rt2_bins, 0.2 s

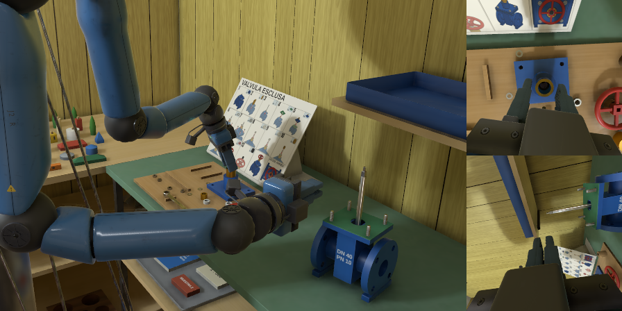R 521 -16 1071, 68 73 0, 0 0 -100, 7. L 354 559 881, 32 12 -94, 34 -94 0, 40. Base. Camera 373 -938 1497, 0 93 -37, 100 1 2

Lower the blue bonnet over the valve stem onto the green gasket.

0 128 128 128 128 128 128 232 128 128 120 128 128 128 147 128 128 128
